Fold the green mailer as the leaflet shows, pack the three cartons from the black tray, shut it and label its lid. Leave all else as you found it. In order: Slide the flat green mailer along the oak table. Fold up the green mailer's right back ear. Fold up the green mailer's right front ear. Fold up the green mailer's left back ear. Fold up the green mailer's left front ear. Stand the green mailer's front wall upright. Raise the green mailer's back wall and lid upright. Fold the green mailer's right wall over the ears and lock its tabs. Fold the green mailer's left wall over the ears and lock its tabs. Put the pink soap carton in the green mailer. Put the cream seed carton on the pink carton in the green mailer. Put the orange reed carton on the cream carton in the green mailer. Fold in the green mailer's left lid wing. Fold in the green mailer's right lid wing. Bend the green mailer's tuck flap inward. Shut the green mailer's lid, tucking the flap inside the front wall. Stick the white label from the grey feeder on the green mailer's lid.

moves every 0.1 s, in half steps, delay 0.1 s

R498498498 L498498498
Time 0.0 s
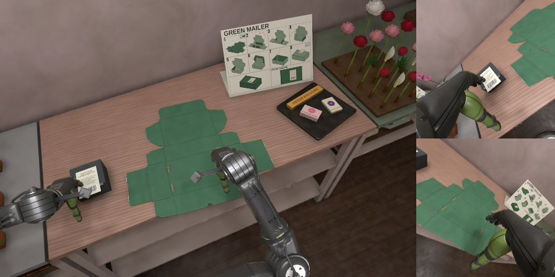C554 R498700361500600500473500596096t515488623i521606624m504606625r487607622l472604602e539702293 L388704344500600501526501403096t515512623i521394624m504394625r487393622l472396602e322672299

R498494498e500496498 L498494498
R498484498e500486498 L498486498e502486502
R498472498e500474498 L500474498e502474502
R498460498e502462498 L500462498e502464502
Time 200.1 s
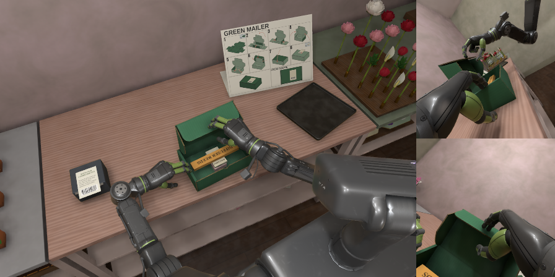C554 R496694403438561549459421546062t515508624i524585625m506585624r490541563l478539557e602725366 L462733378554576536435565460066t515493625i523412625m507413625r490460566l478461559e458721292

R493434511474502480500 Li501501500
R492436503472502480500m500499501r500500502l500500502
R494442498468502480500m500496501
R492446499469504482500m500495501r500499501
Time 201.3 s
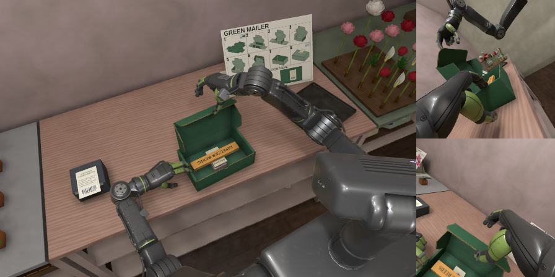C554 R490670410463593505441473576066t515506624i524587625m506587625r490540566l478539560e580684389 L462733378554576536435565461066t515493625i523413626m506413625r490460566l478461559e458720292

R496500502500500500500
R483510519492500497500 Li501502499
R469522536481500493500
R463528541477500492500
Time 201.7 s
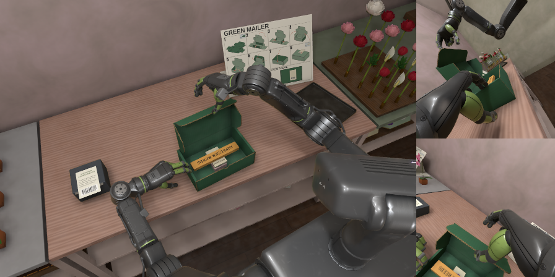C554 R487673414466594498440480578066t515506624i524587625m506587625r490540566l478539560e577682388 L462733378554576536435565461065t515493625i524414625m506413625r490460566l478461559e458720292

R468528532479500491500 Li500501500
R490532505485500491500
R510534477489500493500 Lm499525496
R521536460492500495500
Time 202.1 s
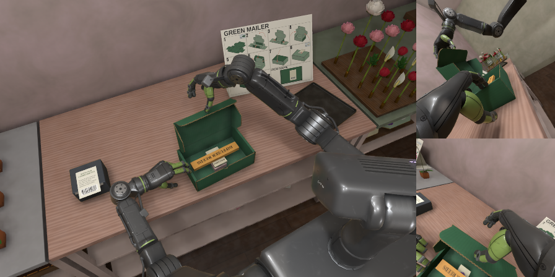C554 R484680415472595486439494579066t515506624i524587625m506587625r490540566l478539560e573681387 L462733378554576536435565461065t515493625i524414625m506413625r490460566l478461559e458720292

R523534456494500496500e528528504
R525532454496500496500t500500501e537518509 Li500500501
R525534454496500496500e533520506
R519540460500500496500
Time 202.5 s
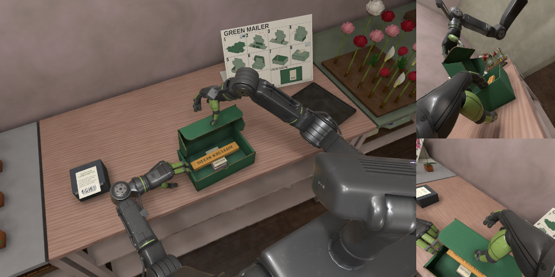C554 R489687405475595483439498579064t515508625i524587625m506587625r490540566l478539560e579687388 L462733378554576536435565461065t515493625i524414626m506413625r490460566l478461559e458721292

R516548469504500498500 Lm500525495
R512552473508500497500t499499500
R510558477512500497500i500498500m500499500 Li499500500
R509560479518500499500t500505500i500496501m500497500r500500499l501500499 Lm499525495
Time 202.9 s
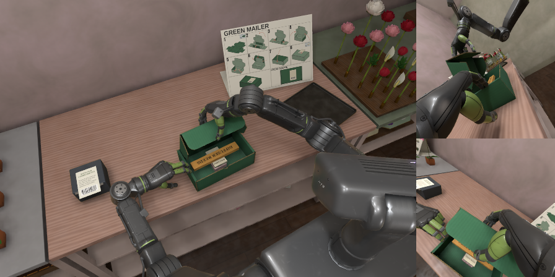C554 R492698399476596488440495579067t515505625i524587625m506587625r490540565l478539560e584695386 L462733378554576536435565460066t515493625i524413626m507413625r490460566l478461559e458721292

R507562481524500498500t500512499i500493500m500494499r500500497l501501497e521550480
R505572488526502498500t500519499i499492500m500492499r500500497
R502566494528502498500t499501500i500503500m500503500r500500503l500500501 Li500500499
R500558496526502498500t499497500r499501505l500500502
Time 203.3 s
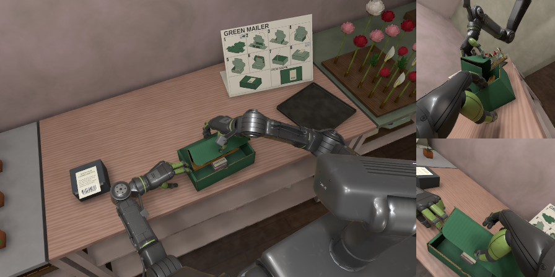C554 R494709396477597505440482578054t516511624i523580625m506580625r491540559l479540557e588704382 L462733378554576536435565460065t515493625i523413626m506413625r490460566l478461559e458720292

R500548496520502499500r499500508
R502538496516502497500t498499500m500502500l500500501
R502530496512504495500r500500504
R502526496508504495500t498503500r500500502 Li501500501
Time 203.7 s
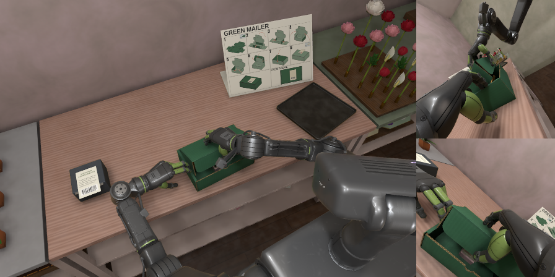C554 R495719394480596520442472576070t516502624i524588626m506587625r490540568l478539559e589708380 L462733378554576536435565460065t515493625i523413625m506413625r490460566l478461559e458720292

R502524496504502494500t498505500r500500499
R502520498502500494500t498507500
Rt499508500i500498500r500500498
Rt499509500m500498500
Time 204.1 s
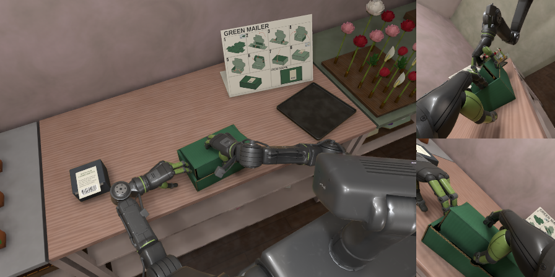C554 R495721393482596522442471576071t515502624i524589626m506589625r490540567l478539560e589709379 L462733378554576536435565460066t515493625i524413626m506413625r490460566l478461559e458720292

Rt499509500i500497500
Rt499510500m500497501 L500522498
R500506502491502493500t499510500i500496500 L498508498
R502506498487502487500t499511500m500496501 L494492496t500495500i500505500m500513499
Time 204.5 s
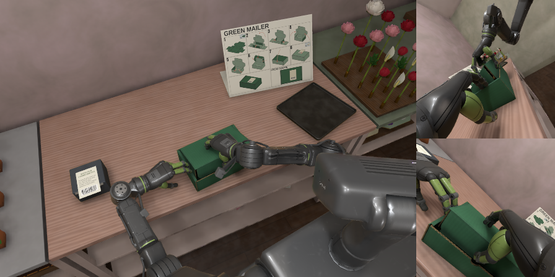C554 R495721393482596522442472576070t515504624i524588625m506589625r490540567l478539560e589709379 L462732378554576536435564460065t515493625i524413626m506413625r490460566l478461559e458720292

R504506494485500487500 L483474491t500489500i500499500m500503500
R503506492483500487500t500510500i500496500 L475452486t500489500m500488502
R505504490483500485500m500494500 L464436479t500490500m500488501
R505504488483500485500m500493500e482486505 L458436473t500490500
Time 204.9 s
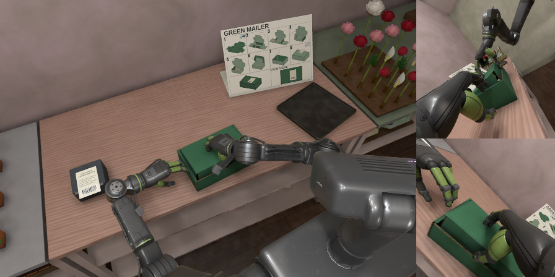C554 R496722391492599510440487579068t515506624i524587625m506591626r490540567l478539560e585708379 L457724375552579534434562458054t515482625i524413626m506415626r490460566l478461559e453717291

R505510490481500485500t500510500m500492499e484486505 L471458482t500500499i499500500m500503500
R506514494479500484500t500507500m500492499e487480509 Lt500495499i499505500m500509499r500500499l501500499
R506514496479500484500t500504500e489474513 L502498500t500497500i500509500m500510500r500500501l501500501
R506512496481500487500t500495500i500501500m500498500e491470515 Lt500498500i500511500m500512500
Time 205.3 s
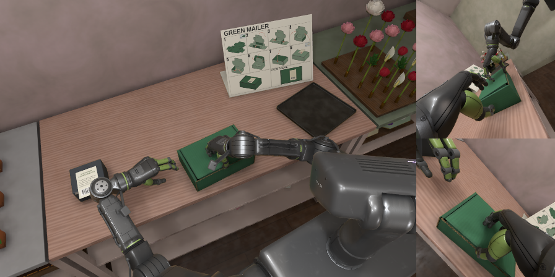C554 R497725388503600496439505579054t515515624i524585625m506582625r490540567l478539560e582703381 L452719373552579533434562458043t515477624i523417626m506422625r490460565l479461559e451715291

R504508496487500491500t500492500m500503500e495476512 Lt500499500i500511499m500511500r500500501
R506512496m500505500e499486508 Lt500498500i500512500m500505500
R504514498 Li500505500m500504500
Ri500498501 L502498500i500505500
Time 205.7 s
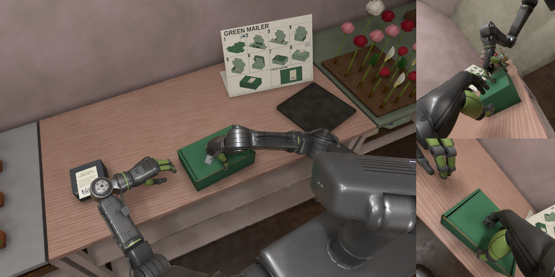C554 R497725388506600492440510579063t515508624i524588625m506585625r490540567l478539560e582699384 L453719373552579533434562458031t515475624i524429625m506431625r490460566l479461560e451715291

Lt500496499m500503499r500500499l500500499
Ri500498501m500502501 Lt501488497i499507498m500507498r500500497l500500497
Rm500501501 Lt500497499i500502499m500502499r500500499l500500499
R506514498 Lt500492498i500504499m500504499r500500498l500500499
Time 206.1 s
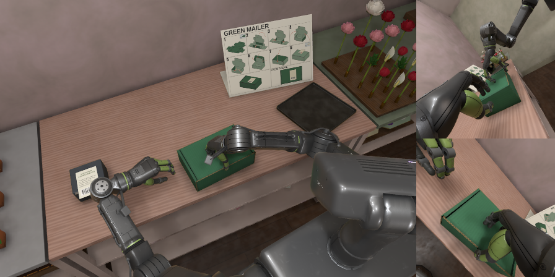C554 R497725388505600492440509579064t515507624i523587625m506587625r490540567l478539560e582699384 L453719373552579533434562458017t516468623i523435624m506436624r490460565l479461558e451715291

L504496500t499507502i501498501m500496501r500500502l500500502
Rm501501500 L504496498
L504496498
hold
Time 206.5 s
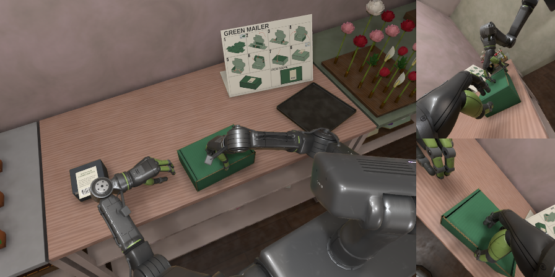C554 R497725388505600492440509579065t515507624i523587625m507587625r490540567l478539560e582699384 L453718373552579533434562458025t515473624i524433625m506433625r490460566l479461560e451715291

hold
hold
R506500496t500506500i500495500m500495500 L477498490498484500500
R506486496 L450496480496468502500
R506472498498498496500i500495500 L440494474498462502500
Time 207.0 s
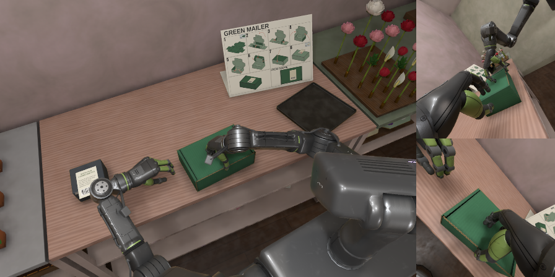C554 R497725388506599491440511579060t515510624i524585625m507585625r490540567l478539560e582699384 L449718372549579537437561452026t515474624i524433625m506433625r490460566l479461560e450716286

R508464501498494498500t500500501i501500500m500499500 L444494474498462502500
R515470517498484500500t500505500i500498500m500498500r500500499 L446496476496462500500
R525478534498474498500t500502500i500497500m500497500 L446496480496464500500
R531484546498468498500t500506499 L444496480498464502500
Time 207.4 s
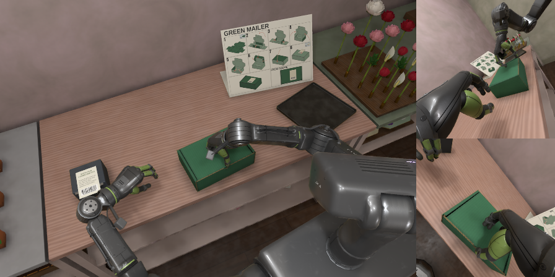C554 R500719390509599491433513573053t515514625i524582625m507581625r490540566l478539560e585695386 L435718367536580547454559434026t515474624i524433625m506433625r490460566l479461560e449718276

R532484548500466500500t500499500i500499500m499500500 L444496478498462502500
R531486546500466500500i500499500m500499500 L444494478496462502500
R531486546498466498500 L444494478496462502500
R531486546498466498500t500499500m500499500 L444496478498462502500
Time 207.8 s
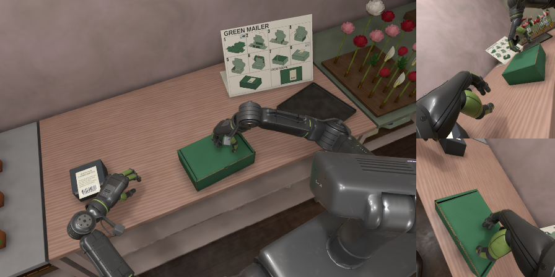C554 R507716401513599493415514551050t515514624i524579625m506579625r490540566l478539560e593692389 L420717362519582554476557421026t515474624i524433625m506433625r490460566l479461560e449719267

R531484546500464498500 L444496478498462502500
R533484546500464498500 L444496480496464502500
R534486548500466498500 L444496480496464502500
R531486546498466500500 L444494480496462502500
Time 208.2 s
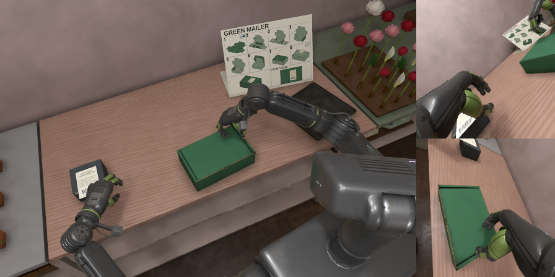C554 R513713410515599496406516529050t515514624i524579625m506579625r490540566l478539560e598688391 L408717358505583555496555417026t515474624i524433625m506433625r490460566l479461560e449720261

R531486546498464500500 L446494480498462502500
R533486546500464498500 L444494480498462502500
R531486542500468498500 L446498480498464502500
R520490525500480500500 L453508485500468504500
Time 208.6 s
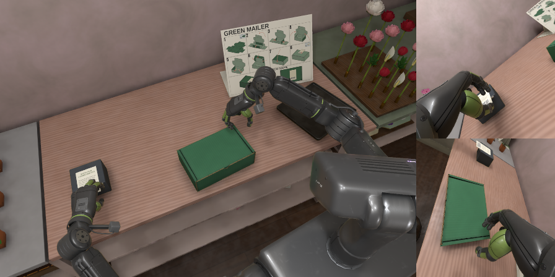C554 R519710421517599499402517504050t515514624i524579625m506579625r490540566l478539560e598684392 L394716354488584553520554418026t515474624i524433625m506433625r490460566l479461560e450720258

R509496507 L463522493506476504500
L478540500515486507500
L490550505519494509500
L500536506515498507500
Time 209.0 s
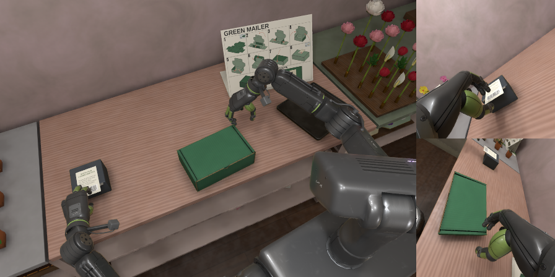C554 R521710423517599500401517498050t515514624i524579625m506579625r490540566l478539560e598684392 L387723353478580556530560426026t515474624i524433625m506433625r490460566l479461560e455725259

L502512502
hold
hold
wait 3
R504498498 L504494498
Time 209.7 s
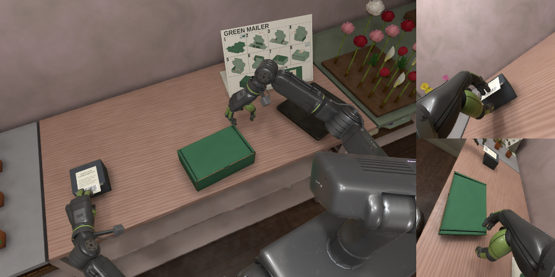C554 R521710423517599500401517498050t515514624i524579625m506579625r490540566l478539560e598684392 L386726354476577560529564429026t515474624i524433625m506433625r490460566l479461560e457726259

hold
hold
hold
L495502516
L488504531
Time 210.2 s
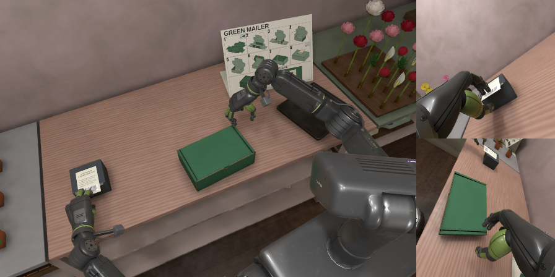C554 R521710423517599500401517498050t515514624i524579625m506579625r490540566l478539560e598684392 L386726355476577560529564429026t515474624i524433625m506433625r490460566l479461560e456726260

L487502535
L490500531
L492498527
L492498523t500494500i500504500m500504500
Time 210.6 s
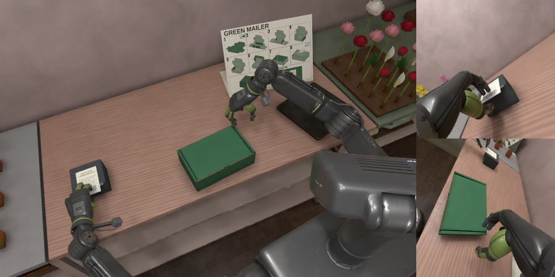C554 R521710423517599500401517498050t515514624i524579625m506579625r490540566l478539560e598684392 L383727362476577560529564429026t515474624i524433625m506433625r490460566l479461560e454724267

L495498516
L499498510i500504500
Lt500495500i500504500m500504500
Lt500496500i500504500m500504500
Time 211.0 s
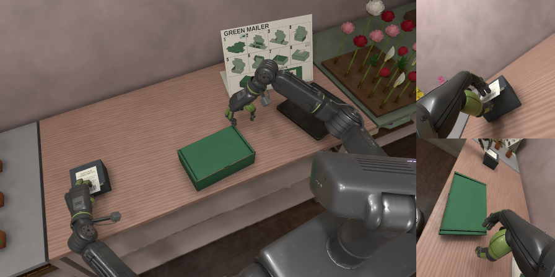C554 R521710423517599500401517498050t515514624i524579625m506579625r490540566l478539560e599684392 L382728365476577560529564429015t515468624i524438625m506437625r490460566l479461560e453723270

Lt500496500i500505500
Lt500495500i500505500m500504500
Lt500495500i500505500m500504500
Lt500495500i500505500m500504500
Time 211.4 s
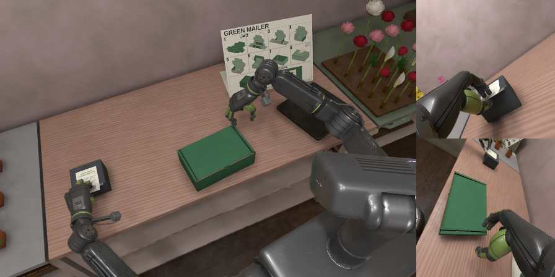C554 R521710423517599500401517498050t515514624i524579625m506579625r490540566l478539560e599684392 L382727365476577560529564429006t515463625i524443625m506441625r490460566l479461560e453723270

Lt500494500i499500500m500504501
L502498500t500498499i499502499m501500500
Lt500494497i499504498m500502498r500500499l500500499
Lt501491496i499507498m500504497r500500497l500500497
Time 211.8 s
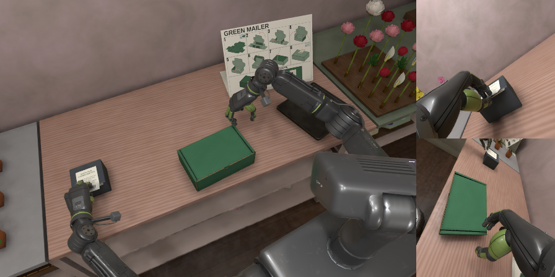C554 R521710423517599500401517498050t515514624i524579625m506579625r490540566l478539560e598684392 L382727365476576560529565429003t515461625i524443626m506443626r490460566l479461560e453723270

Lt501489496i499507498m499506497l501500497
Lt501491497r500500497
Lr500500497l501499498
Li498507498l500500498
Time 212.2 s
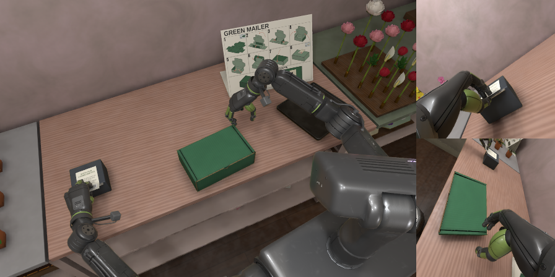C554 R521710423517599500401517498050t515514624i524579625m506579625r490540566l478539560e598684392 L382727365476576560529565429000t515458623i524444626m506444625r490460563l479461557e453723270

L504498500t501493498r500500497l500500498
L502488500r500500497l500500498
L502476502i499507497l500499498
L500464504t501492497r500499497l500499498
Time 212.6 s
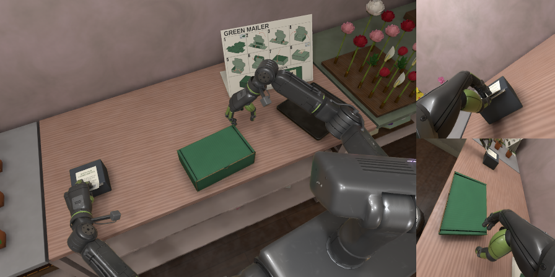C554 R521710423517599500401517498050t515514624i524579625m506579625r490540566l478539560e599684392 L381725366476576560529564429000t515458624i523446626m506445624r490460559l479460554e452723270

L498456506l500499498
L497446512l500499498
L495438518r500499499
L494434525
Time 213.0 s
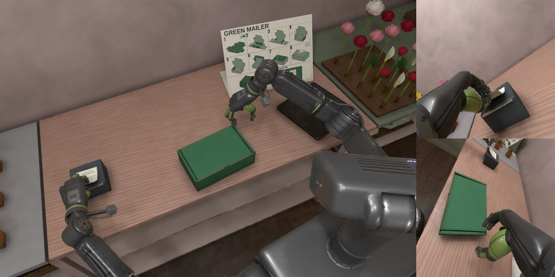C554 R521710423517599500401517498050t515514624i524579625m506579625r490540566l478539560e599684392 L381716368476576560529564429000t515458623i524447625m506445624r490459557l478459552e449718273

L492434525
L492434523i499504499r499499499
L493438521
L497460510
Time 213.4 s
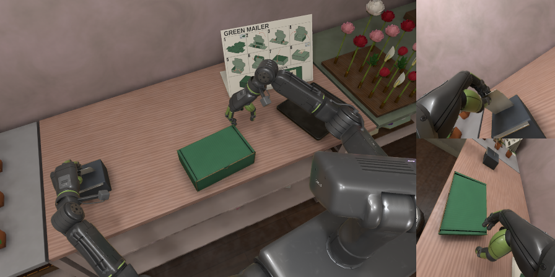C554 R521710423517599500401517498050t515514624i524579625m506579625r490540566l478539560e599684392 L378701374476577560529564429000t515458623i524447625m506446624r490458556l478458551e444711279

L502484502
hold
hold
L547498511502498500500e523526506
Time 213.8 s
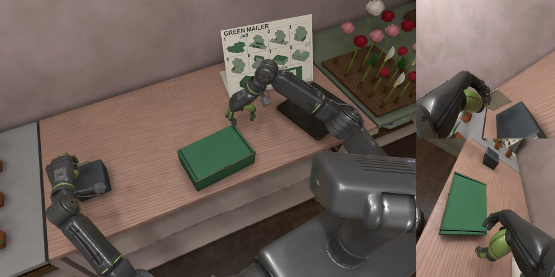C554 R521710423517599500401517498050t515514624i524579625m506579625r490540566l478539560e599684392 L378699374476577560529564429000t515458623i524447625m506446624r490458556l478458551e443711280

L590498523502498502500
L608498528502498502500
L608498528502498502500
L606500528504498502500
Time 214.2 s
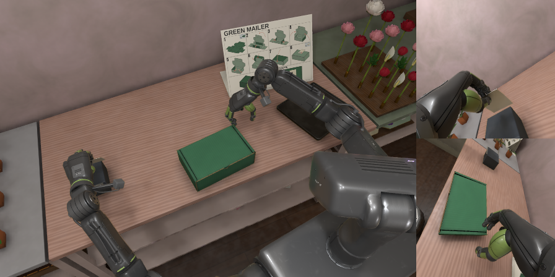C554 R521710423517599500401517498050t515514624i524579625m506579625r490540566l478539560e599684392 L396699379474575560529566430000t515458623i524447625m506446624r490458556l478458551e453721281

L604500526504498502500
L604498526502498502500e564538531
L604498526502498502500
L604498526504498500500
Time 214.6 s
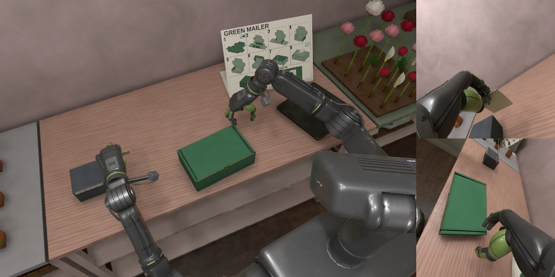C554 R521710423517599500401517498050t515514624i524579625m506579625r490540566l478539560e599684392 L418699385472573562530568433000t515458623i524447625m506446624r490458556l478458551e467729287

L604500526504498502500e556522522
R502498498 L604500526502498502500t500493498i499505498e535514509
L602498527502498502500e516506503
L602500527502498502500e508502503
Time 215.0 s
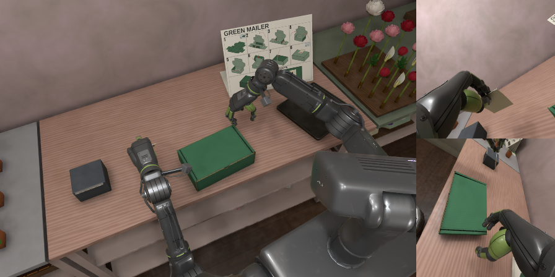C554 R521710423517599500401517498050t515514624i524579625m506579625r490540566l478539560e599684392 L441700391470572563530570435000t515458624i524447625m506446624r490458556l478458551e476733289

L602502525502498500500e505498510
L602500525504498500500e503496518
L602498525504498502500e502492524
L602498527e500486532
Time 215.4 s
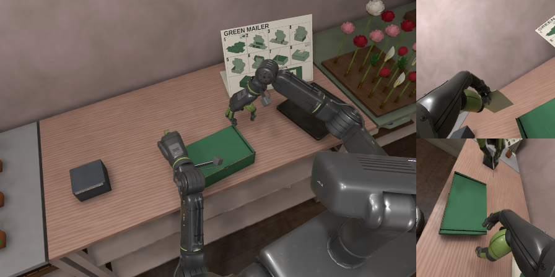C554 R521710423517599500401517498050t515514624i524579625m506579625r490540566l478539560e599684392 L467700397468570564531572438000t515458624i524447625m506445624r490458556l478458551e477732292

L602500527502498502500e499482540
L602500525504498502500e500478548
L600502525504498502500e502474552
L588504522e512476547
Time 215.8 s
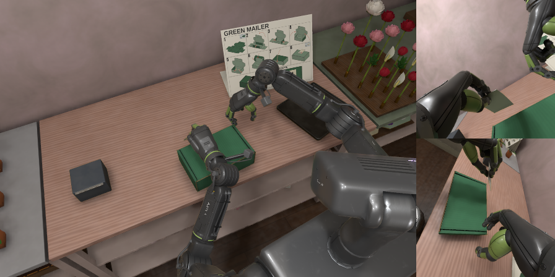C554 R521710423517599500401517498050t515514624i524579625m506579625r490540566l478539560e599684392 L486700403466568565531574440000t515458624i524447625m506445624r490458556l478458551e477728302

L571512517504500502500e526490530
L541526507504500502500e522506504
L514536497504500502500e507514483
L505538486504500502500
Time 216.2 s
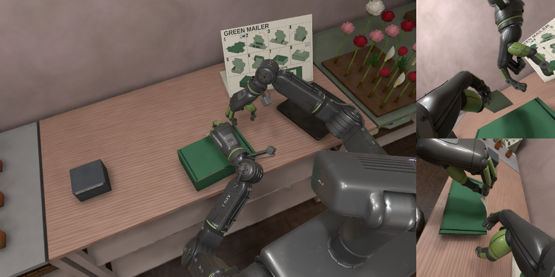C554 R522710423517599500401517498050t515514624i524579625m506579625r490540566l478539560e599684392 L499705406464565567530576442000t515458624i524447625m506445624r490458556l478458551e481728304

L508534477504500502500
L512532475504500502500
L512532475504502502500
L510534475
